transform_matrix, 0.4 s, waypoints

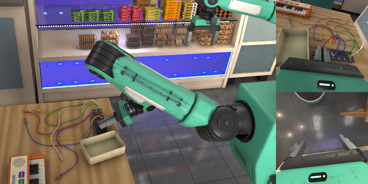R 561 95 305, 0 0 -100, 0 100 0, 110. L 385 553 48, 1 86 -51, 100 0 0, 6. Camera -573 743 940, 76 -26 -59, -26 -96 9
right matrix: -1.000 0.000 -0.001 0.561 0.000 1.000 -0.001 0.095 0.001 -0.001 -1.000 0.305; gripper: 0.110
left matrix: -0.002 1.000 0.005 0.385 0.508 -0.004 0.861 0.553 0.861 0.004 -0.508 0.048; gripper: 0.006

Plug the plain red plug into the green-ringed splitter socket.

right matrix: -1.000 0.000 -0.003 0.561 0.000 1.000 -0.003 0.096 0.003 -0.003 -1.000 0.305
left matrix: 0.001 1.000 0.004 0.385 0.532 -0.004 0.847 0.554 0.847 0.001 -0.532 0.037; gripper: 0.000
